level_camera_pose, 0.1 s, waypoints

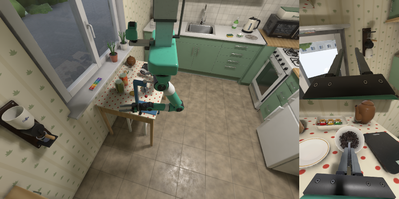R -45 1124 1480, -74 45 51, 57 0 82, 8. L -243 888 692, -99 10 -1, 1 0 -100, 38. Base. Camera 1174, 0 75 67, 100 0 0
R489781620426545551557500582008 L439722423401510499501500400038 B500500500

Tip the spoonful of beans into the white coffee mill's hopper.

R488781620423536552556500583000
